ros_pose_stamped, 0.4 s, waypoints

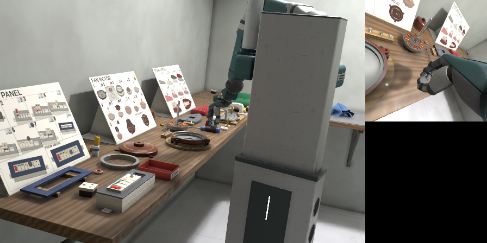R 347 478 74, 0 1 -100, 54 84 1, 18, tips 15 29 124, 24 62 125, 6 62 125. Base. Camera -1380 -383 504, 84 50 -22, 53 -84 10
pose: {position: {x: 0.3474, y: 0.4777, z: 0.0739}, orientation: {x: 0.281, y: 0.960, z: 0.004, w: 0.001}}
gripper: {position: 0.0178}
thumb: {thumb_x: 0.0150, thumb_y: 0.0292, thumb_z: 0.1244}
index: {index_x: 0.0240, index_y: 0.0620, index_z: 0.1252}
middle: {middle_x: 0.0063, middle_y: 0.0621, middle_z: 0.1245}
base: {forward: 0.0000, left: 0.0000, turn_left: 0.000}

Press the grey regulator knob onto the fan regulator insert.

pose: {position: {x: 0.2565, y: 0.4478, z: 0.1047}, orientation: {x: 0.226, y: 0.974, z: 0.002, w: -0.004}}
gripper: {position: 0.0025}
thumb: {thumb_x: 0.0170, thumb_y: 0.0442, thumb_z: 0.1204}
index: {index_x: 0.0224, index_y: 0.0531, index_z: 0.1233}
middle: {middle_x: 0.0055, middle_y: 0.0552, middle_z: 0.1227}
